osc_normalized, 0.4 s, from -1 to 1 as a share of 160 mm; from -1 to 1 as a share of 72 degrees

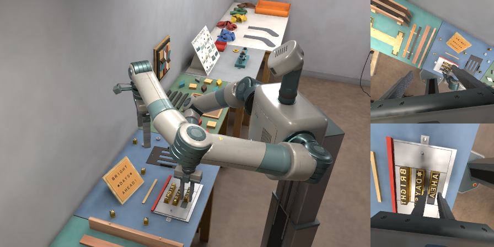R 358 -209 39, 7 11 -99, -84 55 0, 32. L 569 -103 544, 0 0 -100, 0 -100 0, 128. Base. Camera 729 989 1359, -23 -79 -57, -96 26 3

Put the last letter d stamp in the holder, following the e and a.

[-0.011, -0.020, 0.169, 0.000, 0.000, 0.000, 0.50, 0.000, 0.000, 0.000, 0.000, 0.000, 0.000, -1.00, 0.000, 0.000, 0.000]
